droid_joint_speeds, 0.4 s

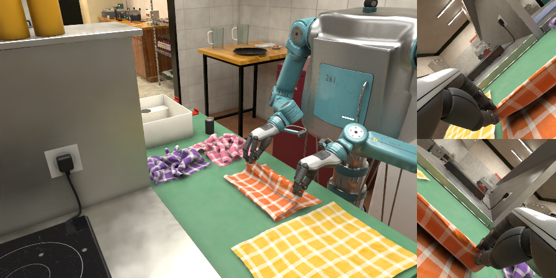R joints 3 24 -49 125 -39 -67 60, 406 -105 59, 46 0 -89, 89 0 46, 0, tips 14 37 126, 21 50 126, 6 52 126. L joints 4 27 -49 126 -37 -67 62, 407 115 60, 46 -1 -89, -89 1 -46, 0, tips 15 -39 125, 21 -52 126, 5 -49 124. Torso joints 349. Base. Camera 1006 643 601, -45 -78 -44, -86 51 -3

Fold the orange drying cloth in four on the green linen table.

[-0.19, 0.04, -0.08, -0.12, -0.39, 0.19, 0.32, 1.00, 0.000, 0.000, 0.000, 0.000, 0.000, 0.000, 0.000, 0.000, 0.000, -0.20, 0.03, -0.06, -0.13, -0.39, 0.19, 0.27, 1.00, 0.000, 0.000, 0.000, 0.000, 0.000, 0.000, 0.000, 0.000, 0.000, 0.000, 0.000, 0.000, 0.000]
